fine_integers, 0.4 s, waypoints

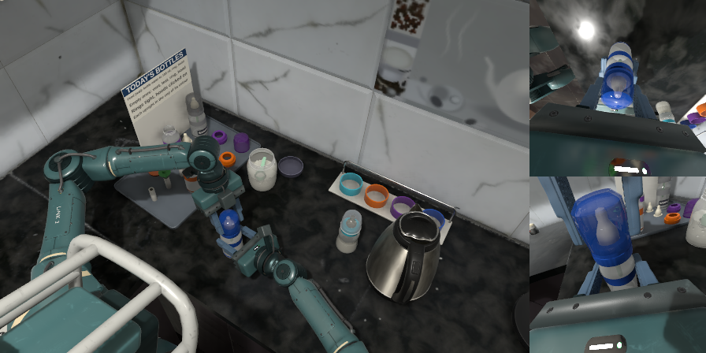R 435 232 69, 0 97 -26, 100 0 0, 52. L 435 227 135, -2 -27 -96, 99 -11 1, 49. Base. Camera 88 -248 998, 45 45 -77, 69 -72 -2
43473,23189,6921,-13953,-14060,-10725,5227,43456,22734,13503,21872,19578,-2939,4937,0,0,0

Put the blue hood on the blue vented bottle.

43475,23250,6923,-13976,-14035,-10682,4580,43449,22657,11759,21905,19634,-2912,4000,-11,-3,0
